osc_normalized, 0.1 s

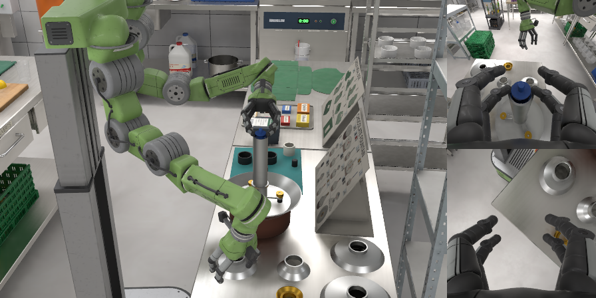R 378 -493 177, -19 28 -94, 82 58 1, 75, tips 18 -45 147, 18 45 147, -18 45 146, -18 -45 147. L 484 -69 363, -11 -90 -42, -99 12 0, 50, tips 19 33 146, 18 -33 147, -18 -25 146, -18 24 146. Base. Camera 368 -1615 1149, 0 87 -48, 100 -1 -3

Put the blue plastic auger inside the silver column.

[0.000, 0.000, 0.000, 0.000, 0.000, 0.000, -0.19, 0.000, 0.000, 0.000, 0.000, 0.000, 0.000, 0.000, 0.000, 0.000, 0.000, 0.000, 0.000, -0.002, 0.002, 0.007, 0.000, 0.000, 0.000, 0.11, 0.000, 0.009, 0.000, 0.000, -0.008, 0.000, 0.000, -0.007, 0.000, 0.000, 0.007, 0.000, 0.000, 0.000, 0.000]
